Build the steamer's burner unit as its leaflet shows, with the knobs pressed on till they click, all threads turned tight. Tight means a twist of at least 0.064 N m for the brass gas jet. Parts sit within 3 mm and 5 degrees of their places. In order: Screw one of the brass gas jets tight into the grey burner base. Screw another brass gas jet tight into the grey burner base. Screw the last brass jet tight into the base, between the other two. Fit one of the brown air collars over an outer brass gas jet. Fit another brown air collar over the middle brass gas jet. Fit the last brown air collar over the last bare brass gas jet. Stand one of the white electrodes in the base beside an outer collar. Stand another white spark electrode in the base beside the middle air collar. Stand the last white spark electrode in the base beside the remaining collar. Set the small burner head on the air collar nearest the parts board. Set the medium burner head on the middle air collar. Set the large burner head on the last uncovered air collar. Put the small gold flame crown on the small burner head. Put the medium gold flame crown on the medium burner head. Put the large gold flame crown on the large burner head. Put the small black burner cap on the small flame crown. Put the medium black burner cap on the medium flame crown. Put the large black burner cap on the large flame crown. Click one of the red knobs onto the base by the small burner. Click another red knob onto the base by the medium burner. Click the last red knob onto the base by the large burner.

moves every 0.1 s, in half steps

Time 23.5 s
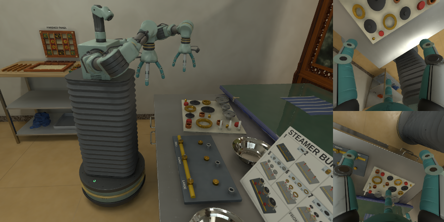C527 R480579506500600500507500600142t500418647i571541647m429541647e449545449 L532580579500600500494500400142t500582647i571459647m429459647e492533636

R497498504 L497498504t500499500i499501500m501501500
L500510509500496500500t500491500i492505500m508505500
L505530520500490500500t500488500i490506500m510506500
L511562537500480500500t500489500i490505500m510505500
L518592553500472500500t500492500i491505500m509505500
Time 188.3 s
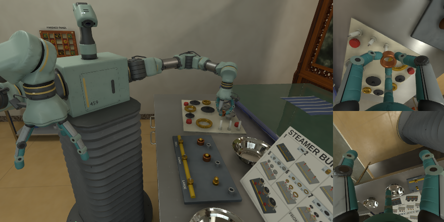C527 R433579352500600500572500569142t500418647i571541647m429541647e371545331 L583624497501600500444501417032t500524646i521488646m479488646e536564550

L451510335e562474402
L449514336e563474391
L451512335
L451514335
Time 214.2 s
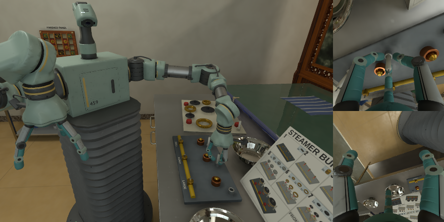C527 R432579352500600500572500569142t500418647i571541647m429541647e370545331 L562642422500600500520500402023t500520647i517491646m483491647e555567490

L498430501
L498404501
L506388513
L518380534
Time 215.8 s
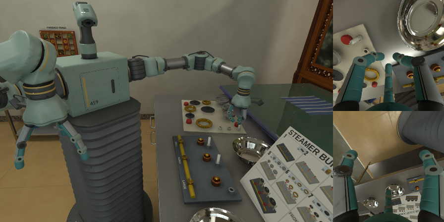C527 R433579353500600500572500569142t500418647i571541647m429541647e370545331 L598625478499600499520499402023t500520647i517491646m483490647e548559528

L575518626
L565518611
L551516589
L538514566
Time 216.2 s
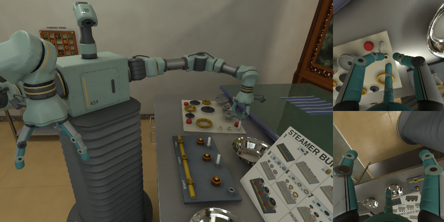C527 R433579353500600500572500569142t500418647i571541647m429541647e370545331 L610629498499600499520500402023t500520647i517491646m483490647e548561530

L525510544
L514506524
hold
hold
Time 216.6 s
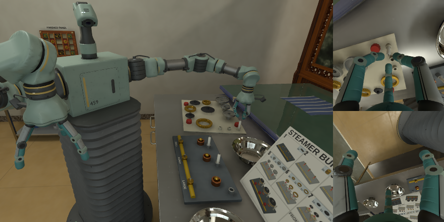C527 R433579353500600500572500569142t500418647i571541647m429541647e370545331 L613630502500600500520500402023t500520647i517491646m483490647e548561529

hold
L496496500
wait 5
L496494500
L495494498
hold
hold
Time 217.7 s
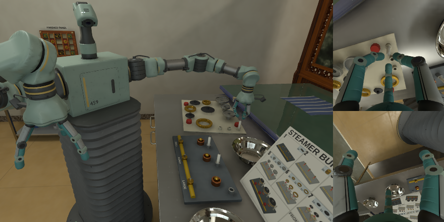C527 R433579353500600500572500569142t500418647i571541647m429541647e370545331 L613630502500600500520500402023t500520647i517491646m483490647e548561529

hold
L498518501
L498540501
L496562502
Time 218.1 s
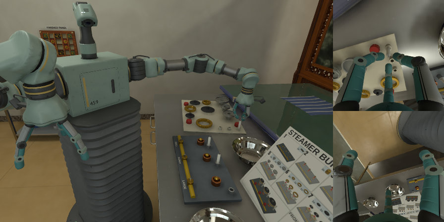C527 R433579353500600500572500569142t500418647i571541647m429541647e370545331 L613632502500600500520500402023t500520647i517491646m483490647e548562529

L496570500
L496564500
L497552499
L497532499
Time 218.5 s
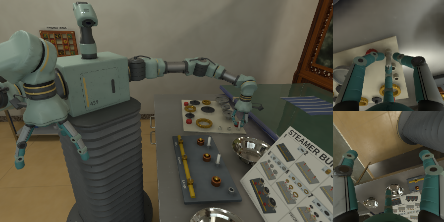C527 R433579353500600500572500569142t500418647i571541647m429541647e370545331 L613644502500600500520500402023t500520647i517491646m483490647e549567527

hold
hold
hold
hold
Lt500496500i497501501m504502500
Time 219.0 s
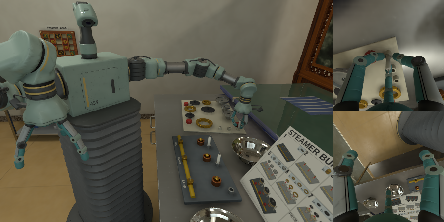C527 R433579353500600500572500569142t500418647i571541647m429541647e370545331 L613645501500600500520500402023t500520647i517491646m483490647e549568527

Lt500495500i492504501m505503500
Lt500495500i496502500m505503500
Lt500495500i494503500m506503500
Lt500495500i496502499
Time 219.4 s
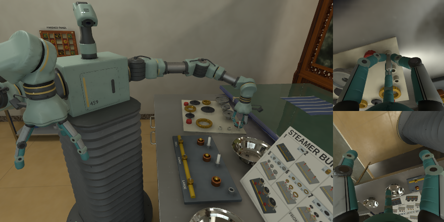C527 R433579353500600500572500569142t500418647i571541647m429541647e370545331 L613645502500600500520500402010t500513647i511493647m488494647e549568527

Lt500497498i494504497m505503497
Lt500495497i491506495m508505495
Lt500492495i488507492m511506492
L497492499i489506494m510505494
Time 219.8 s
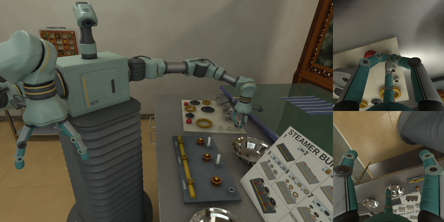C527 R433579353500600500572500569142t500418647i571541647m429541647e370545331 L613645502500600500520500402007t500512646i510495646m490495646e549568527

L497472499
L495448498
Re500500500 L490420489e499462507
L482404471
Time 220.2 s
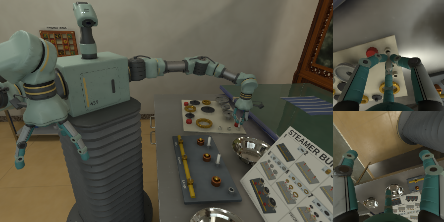C527 R433579353500600500572500569142t500418647i571541647m429541647e370545331 L612638501500600500520500402007t500512646i510495646m490495646e548565528

L465412430
L445434389
L432462355
L425480341
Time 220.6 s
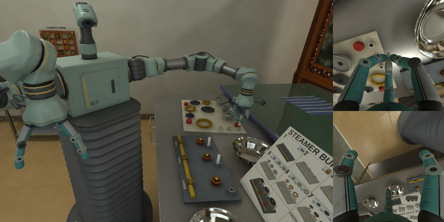C527 R433579353500600500572500569142t500418647i571541647m429541647e370544331 L605628484500600500520500402007t500512646i510495646m490495646e548560528

L422490333
L420494334
L421494332
L424496333
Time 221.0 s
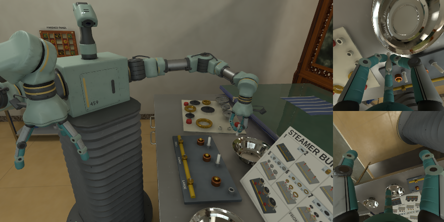C527 R433579352500600500572500569142t500418647i571541647m429541647e370544331 L593628458500600500520500402007t500512646i510495646m490495646e552558517

L427496331
L429496330
L433496328
L434496328
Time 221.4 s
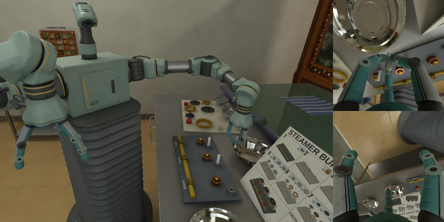C527 R433579352500600500572500569142t500418647i571541647m429541647e370544331 L582628432500600500520500402007t500512646i510495646m490495646e555558499

L436496327
L438496326
L440498329
L443500337
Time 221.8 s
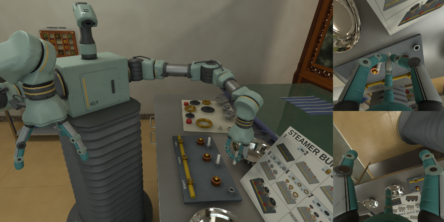C527 R432579352500600500572500569142t500418647i571541647m429541647e370544331 L573628405500600500520500402007t500512646i510495646m490495646e552559475

L448506356
L456516379
L469526415
L480532448
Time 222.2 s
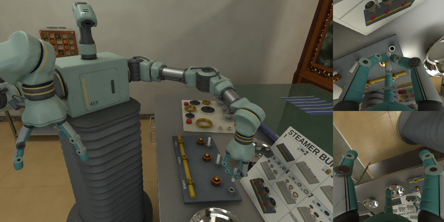C527 R432579352500600500572500569142t500418647i571541647m429541647e370544331 L567630387500600501520501402007t500512646i510495646m490495646e545561454

L490526474
hold
L497504499
hold
Li489506493m509504495
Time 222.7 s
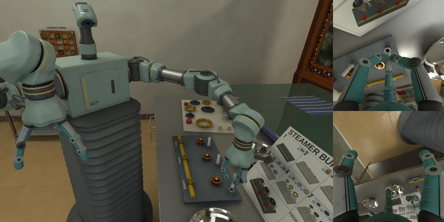C527 R432579352500600500572500569142t500418647i571541647m429541647e370544331 L566633383500600500520500402007t500512646i510495646m490495646e543564450

hold
hold
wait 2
L501498506
hold
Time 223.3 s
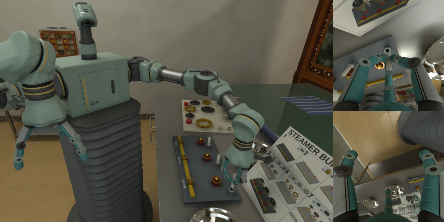C527 R432579352500600501572500569142t500418647i571541647m429541647e370544331 L566633383500600500520500402007t500512646i509495646m490495646e543564450

L501498506
hold
hold
L500514504
L501530506
